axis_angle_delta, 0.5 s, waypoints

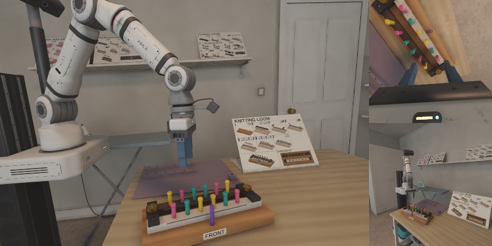R 561 -230 231, 1 -1 -100, -30 -95 1, 60. Base. Camera 550 -695 406, 2 99 -15, 100 -3 -6

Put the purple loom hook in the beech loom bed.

done
